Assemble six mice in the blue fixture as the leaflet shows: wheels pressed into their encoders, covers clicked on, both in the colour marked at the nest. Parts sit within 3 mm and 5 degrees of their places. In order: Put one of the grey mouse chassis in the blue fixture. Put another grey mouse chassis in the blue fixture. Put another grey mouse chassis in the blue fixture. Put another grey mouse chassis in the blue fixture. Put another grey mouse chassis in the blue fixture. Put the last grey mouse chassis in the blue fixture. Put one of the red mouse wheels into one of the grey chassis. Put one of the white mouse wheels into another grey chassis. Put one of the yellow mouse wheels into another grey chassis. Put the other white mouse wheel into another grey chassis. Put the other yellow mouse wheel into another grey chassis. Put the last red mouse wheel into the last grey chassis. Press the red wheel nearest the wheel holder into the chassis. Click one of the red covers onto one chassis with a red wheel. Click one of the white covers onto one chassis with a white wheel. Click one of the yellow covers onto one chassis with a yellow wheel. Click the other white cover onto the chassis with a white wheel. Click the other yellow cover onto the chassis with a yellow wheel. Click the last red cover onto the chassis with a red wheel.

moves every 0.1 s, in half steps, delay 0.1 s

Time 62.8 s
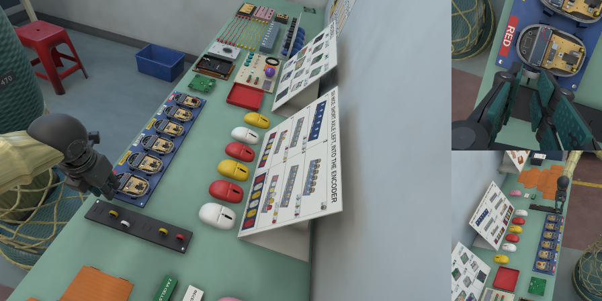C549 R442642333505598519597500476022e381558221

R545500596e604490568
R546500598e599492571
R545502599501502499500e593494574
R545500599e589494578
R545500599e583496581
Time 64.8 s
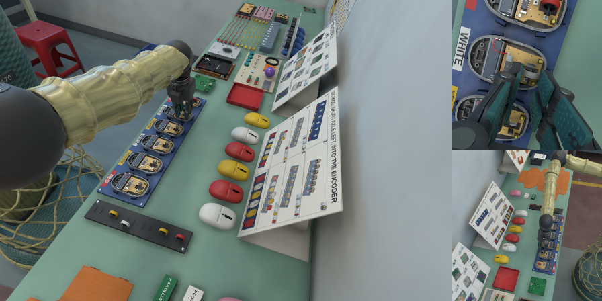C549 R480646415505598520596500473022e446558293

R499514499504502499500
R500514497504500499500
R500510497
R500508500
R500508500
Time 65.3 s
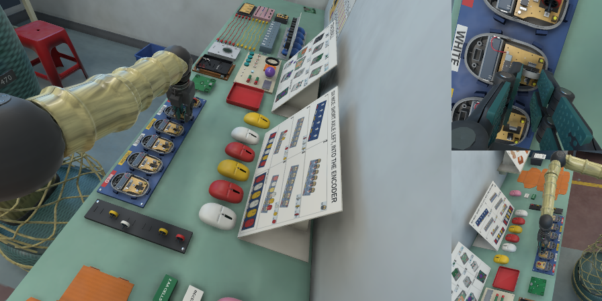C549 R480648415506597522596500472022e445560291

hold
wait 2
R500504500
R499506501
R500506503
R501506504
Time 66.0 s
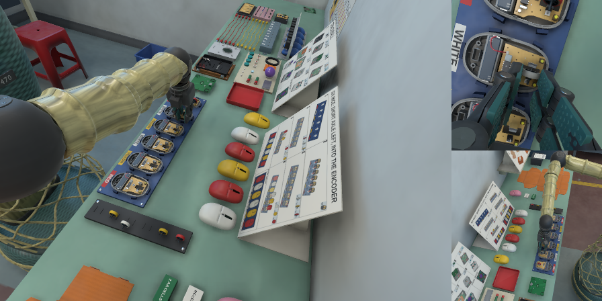C549 R480649415506597523596500472022e445560291

R501502507
R503504511501500499500
R503504514
R504504516503498500500
R504504518504498499500
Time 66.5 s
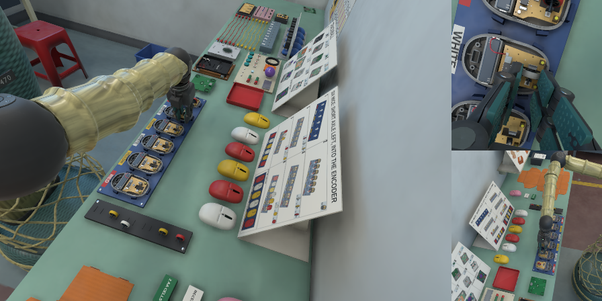C549 R480650415506597522596500472022e446560293

R504506521
R504506524
hold
hold
hold
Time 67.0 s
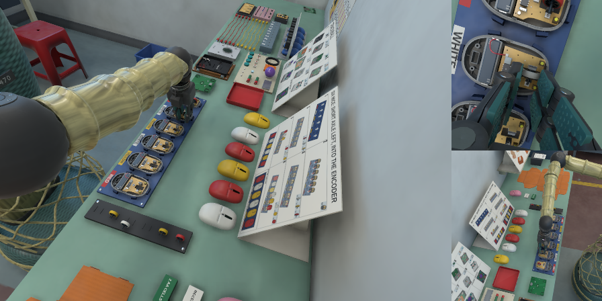C549 R480650416506597522596500473022e446560293

R503504514
R503504509507498499500
hold
hold
R501502513
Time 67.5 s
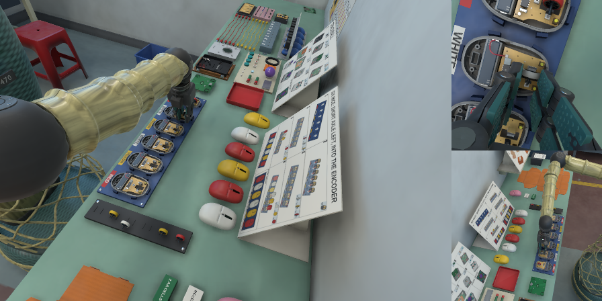C549 R480650416506597523596500474022e446561292

R503502514
R503502517
R503504520503498500500
R504504521
R504504524
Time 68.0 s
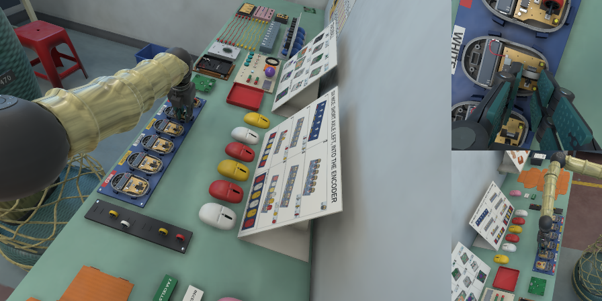C549 R480650416505597523597501474022e446561293

hold
hold
R503504511501500499500
R501502501497500500510
R500502500497500500500
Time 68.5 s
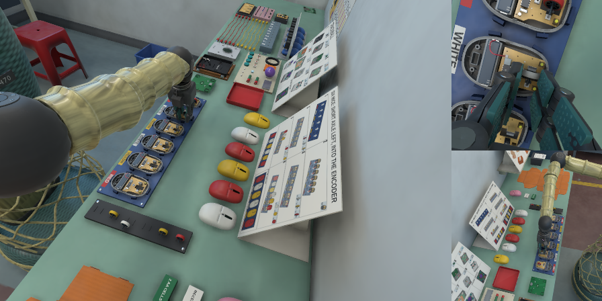C549 R480650416505598521597501474022e446560294

hold
hold
R500498497
hold
hold
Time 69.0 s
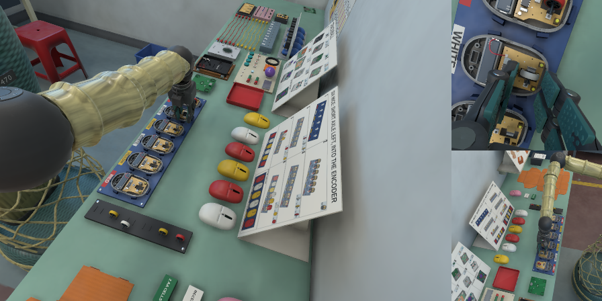C549 R480650416505598520597500475032e446560294

hold
R500484503
R499466499
R490460473
R479466445
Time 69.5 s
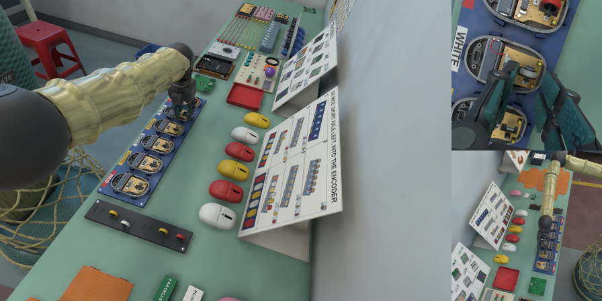C549 R480646416505598520597500474032e446558293

R474478419e464488423
R468490408e455494409
R467498404e451496411
R467498404e448500413
R467500404
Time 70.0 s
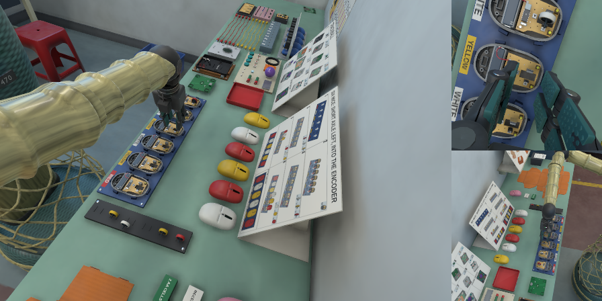C549 R473641395506598520597500474032e436554273

R465502402
R465502402499502501500
R467500404
R467500404e426508419
R467500404
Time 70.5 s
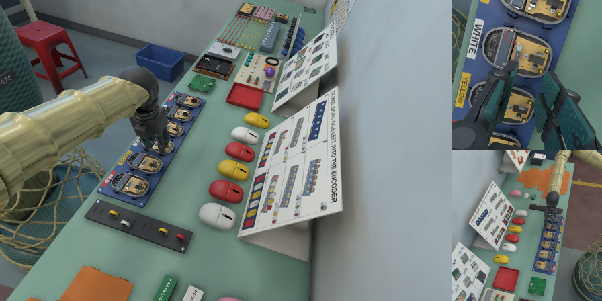C549 R464641369506598520596500473032e418553250

R467500401
R468500402500500500500
R467500404
R467500404e406516439
R467500404e401520440
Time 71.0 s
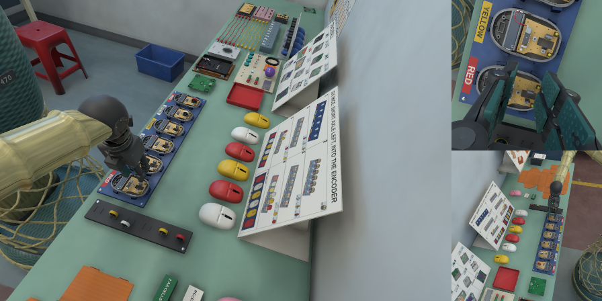C549 R455641342506598521596499473032e394556229

R467502404e400518447
R469506412499502501500e408518456
R475514426
R482520448
R489526469
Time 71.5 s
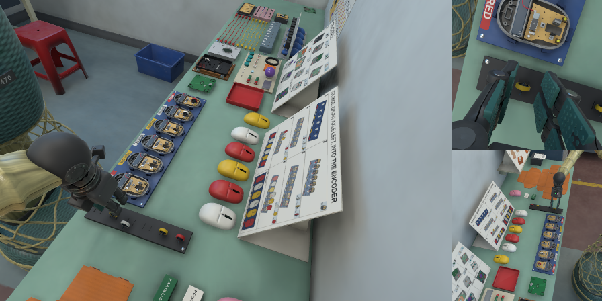C549 R447642318506598521596499473032e369561216

R496518487
hold
R500498500500500500500
hold
R500500500
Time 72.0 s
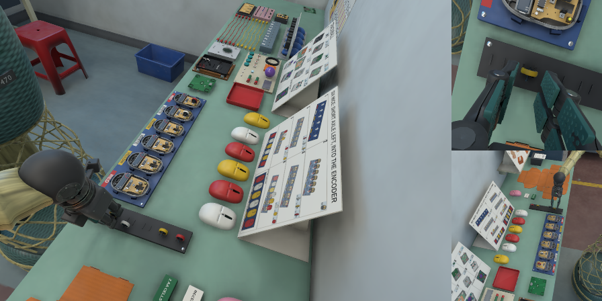C549 R445646314506598521596500473032e365563214

R500510503
R500518503497502500500
R499518501
R499516501
R499512501
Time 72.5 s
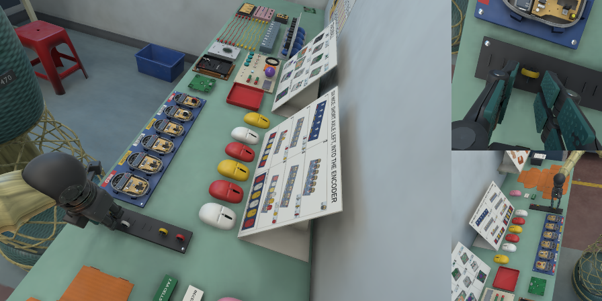C549 R445649314506598519596500472032e366564214

R500508500
hold
hold
R499500501500500500479
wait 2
R501498501
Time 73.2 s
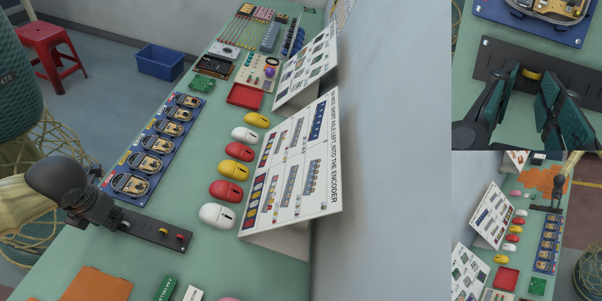C549 R445651314506598520596500472032e366565214

hold
hold
hold
hold
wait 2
R500492500
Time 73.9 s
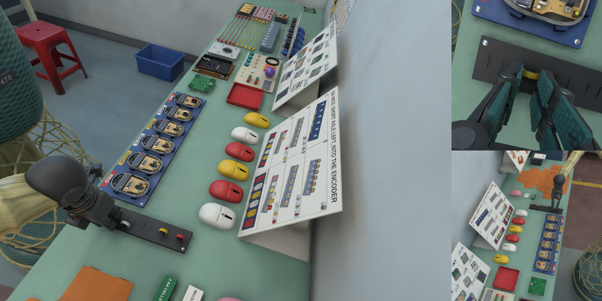C549 R445651314506598519596500472021e367564214

R500480503
R504466518
R513458538
R525466565e566476530
R532480589e593482543
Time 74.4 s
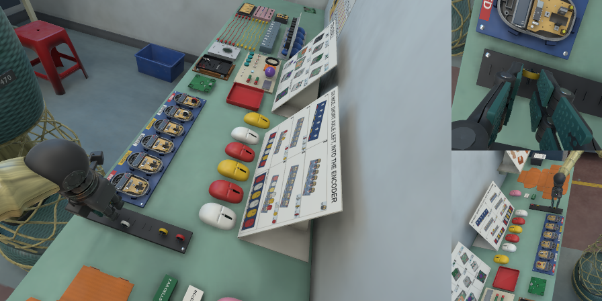C549 R447643319506598519596499472021e369561216

R536492599e604486552
R538496601
R536500602
R536500602
R536500599
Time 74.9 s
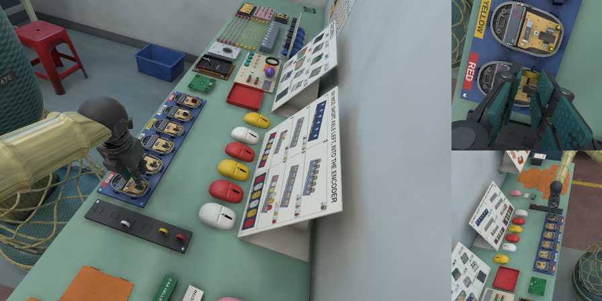C549 R456642346505598519596500472021e397556231

R536500599e587498574
R538500601e583504575
R538500601
R536500602
R535500598
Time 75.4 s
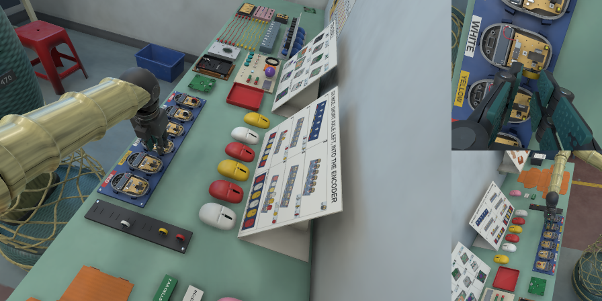C549 R466642373505598519596500472021e420554252

R533504591
R529508581
R521514561
R514518540501498499500e524520533
R507514518
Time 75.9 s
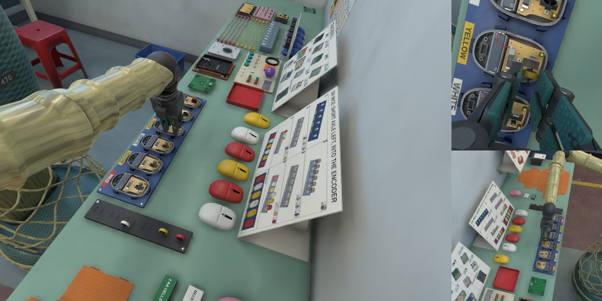C549 R473644394505598519596500472021e435554272

R503506503
hold
hold
R500508497503502500500
R500514497506502500500
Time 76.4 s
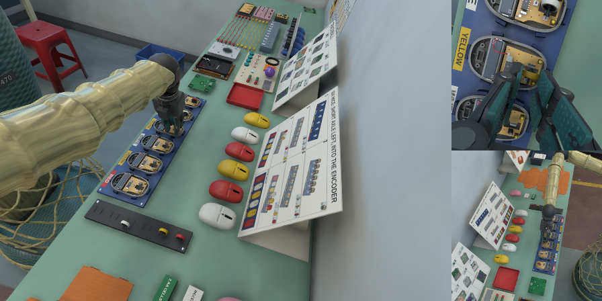C549 R474646395506598520596500473021e437557274

R497514497
R499512499501500499500
R500508500
R500506500
R500504500
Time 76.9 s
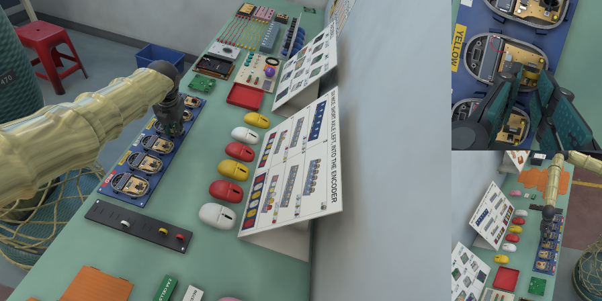C549 R474649395506597522596500472021e436559272

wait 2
R499504501
R500506503
R500508503
R500506506
R501508510
R503508514501498501500
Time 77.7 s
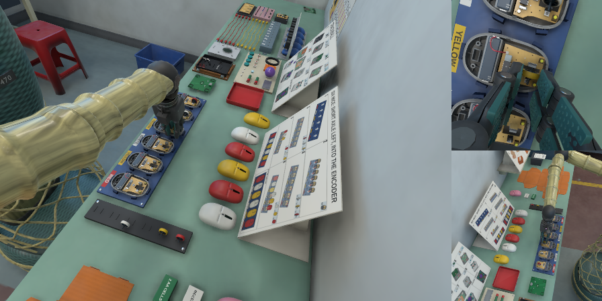C549 R474649395507597522596500472021e436559272

R504508516
R504504516
R504504518503500497500
R504506521506498497500
R506506523
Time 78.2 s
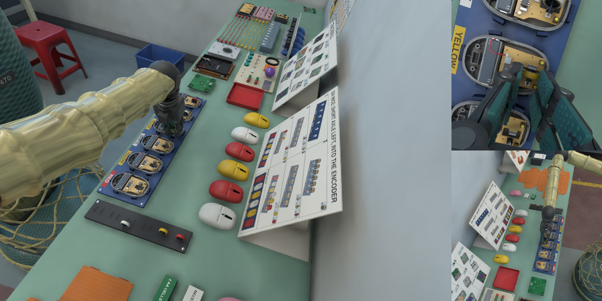C549 R474650395506597522596500472021e437560274

hold
hold
hold
R503506517504498499500
R503504511506496497500
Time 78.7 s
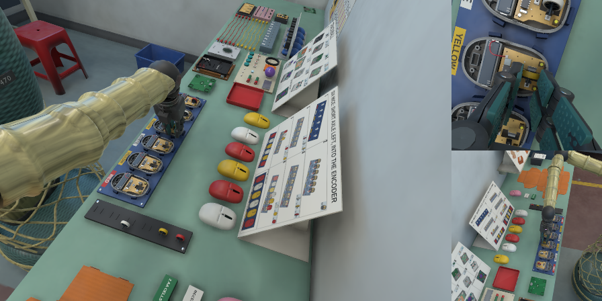C549 R474649396506597522596500473021e437560274

R503504509
hold
R503502511
R503504514503498500500
R503504517
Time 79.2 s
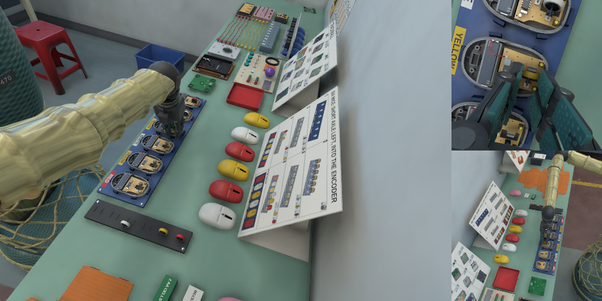C549 R474650396506597523597500474021e437560273

R504504518
R504504521504496499500
R503506523
R503506523504498499500
hold
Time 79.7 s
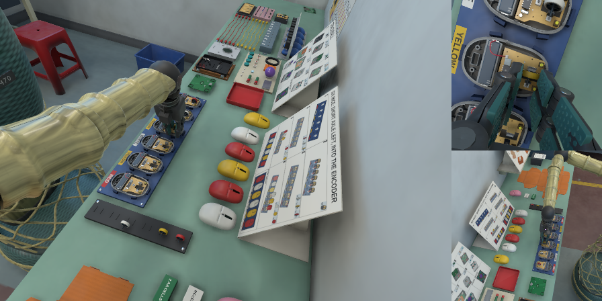C549 R474649396505597523597500475021e437560274

hold
R503504511500500500500
R501502501496500501510
R500502500
hold
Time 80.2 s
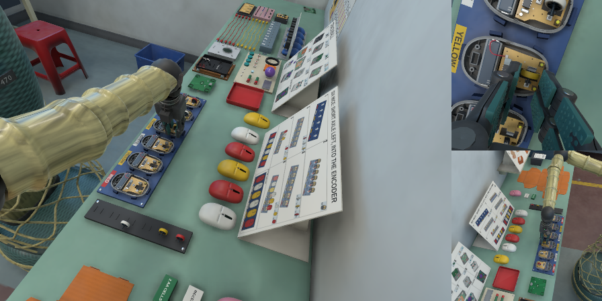C549 R474649396504598520597501476032e438559275

R499500496
R500500497500502500500
R500500500
hold
hold
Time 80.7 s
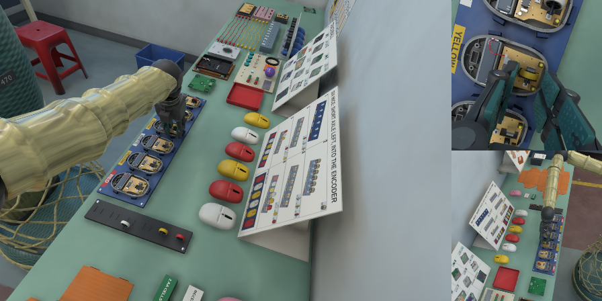C549 R474650396505598520597501475031e438559275

R499482501
R499466499
R492460472
R485466439500500500503e461486440
R481478412500502500500e447494420
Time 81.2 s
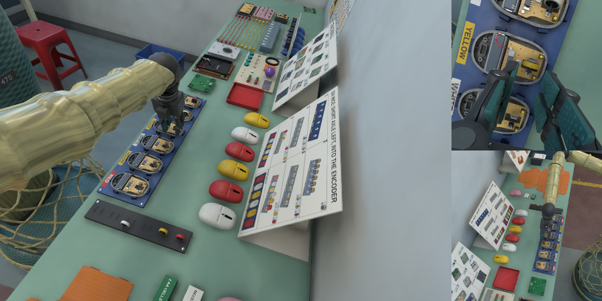C549 R473643392505598520597500475031e435555272

R477492399500502500500e438500415
R477498397500504500500e433502415
R477500397e428504416
R475500395499502501500e423504416
R475500395499502501500
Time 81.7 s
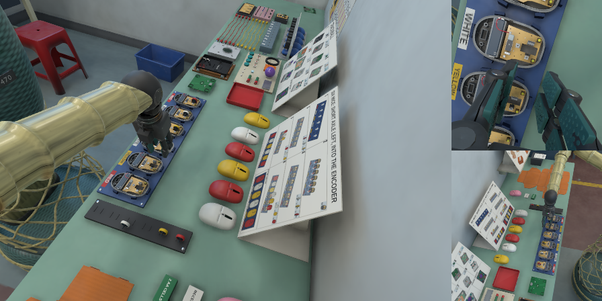C549 R467641364506598520596500473034e418555249

R475500395499504501500
R477500397
R475500395500504500500e407516432
R475500395
R475500395499502501500
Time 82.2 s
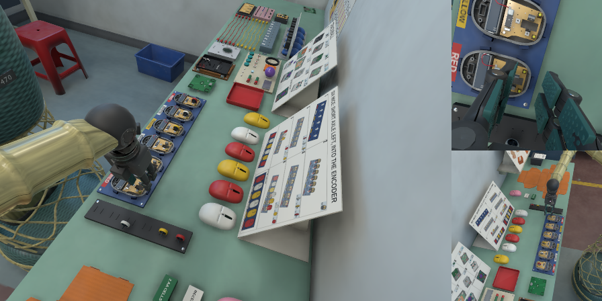C549 R460641336507598520595499469034e395557229

R477500399499502501500
R479504408499504501500
R482512416e428522467
R488522439
R492526463
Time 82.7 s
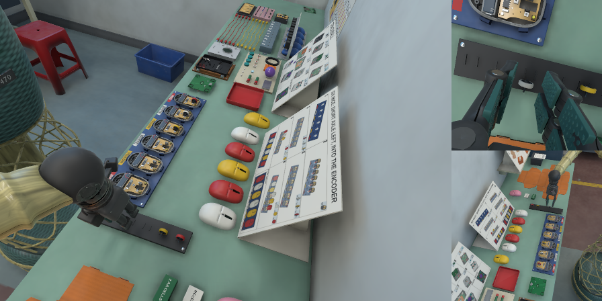C549 R455643311507598520594500467034e371561216

R497516486
R499506499500502500500
hold
hold
R501508501
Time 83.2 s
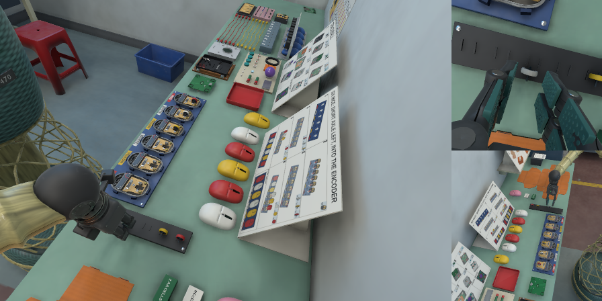C549 R454646307507598520594500466034e366564214

R500518503
R499520501
R499518501
R501512501
R501506501
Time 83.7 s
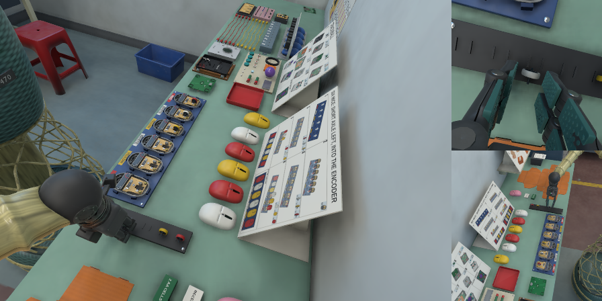C549 R454651308507598520594500466034e367565214

hold
R499500501500502500476
hold
hold
hold
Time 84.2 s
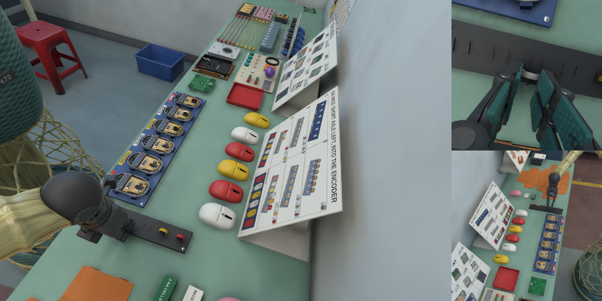C549 R454651308507598520594500466022e368565214

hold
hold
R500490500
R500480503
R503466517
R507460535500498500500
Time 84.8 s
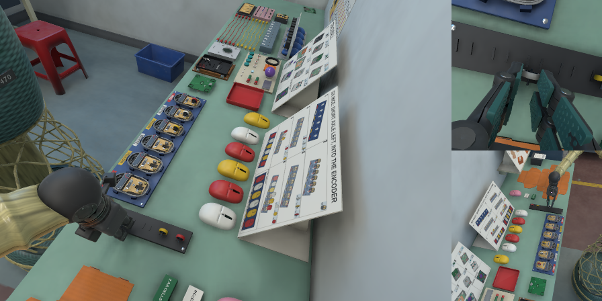C549 R454648308507598520594500466022e367565214

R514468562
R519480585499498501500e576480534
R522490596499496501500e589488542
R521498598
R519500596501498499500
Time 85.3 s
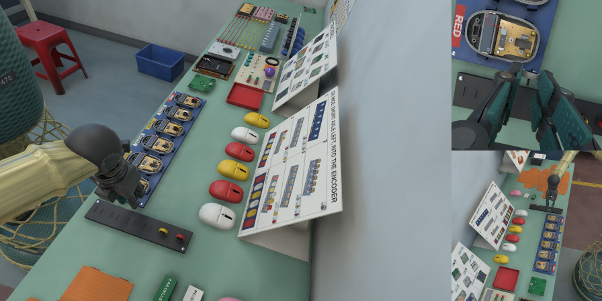C549 R458642328506598519595501468022e383559222

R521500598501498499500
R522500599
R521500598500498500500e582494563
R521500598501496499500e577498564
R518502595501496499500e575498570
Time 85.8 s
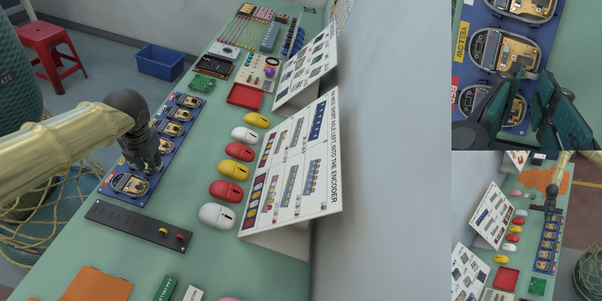C549 R464642354506598519595501470022e406556238

R518504586e565500563
R515506575
R511512554500498500500
R508518534
R503514517
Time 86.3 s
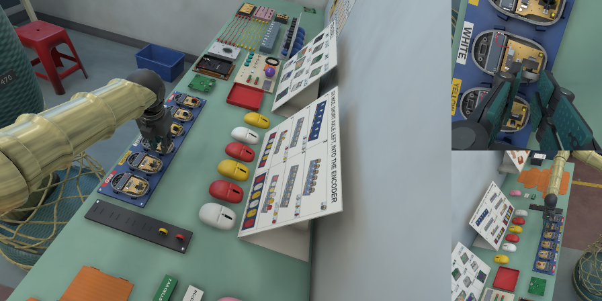C549 R468644374505598519596501472022e423556254

R500506506501500499500
hold
hold
R500506500
R500514500501500499500
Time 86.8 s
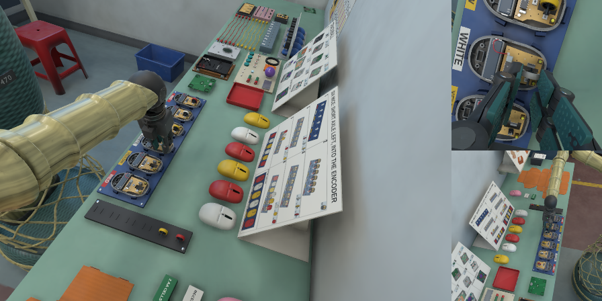C549 R468646375506598520596500472022e424557256

R499516499
R499510499
R500506500
R500506500
R500504500
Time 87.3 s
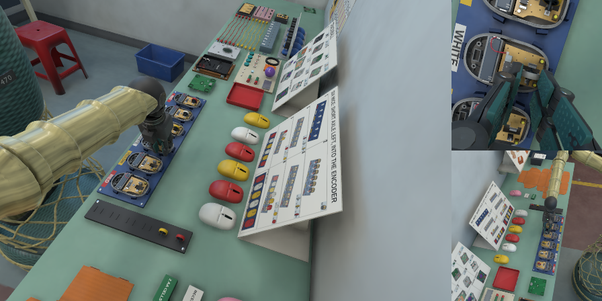C549 R468649375506598521596500472022e424558256

hold
hold
R500502503
R500504503
R500506503
R501504504
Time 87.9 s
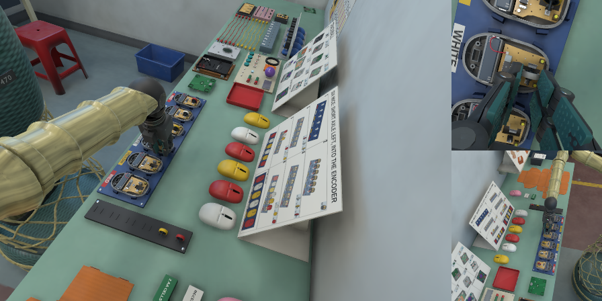C549 R468650375506598521596500472022e425559256

R501500507
R503502511501500501500
R503502514503500500500
R504504516
R504504518504498499500
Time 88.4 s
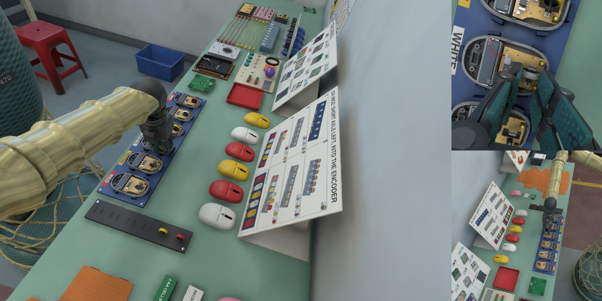C549 R468650376506598521596500472022e425559257

R503504520
R504504521
hold
hold
R501502510500498500500
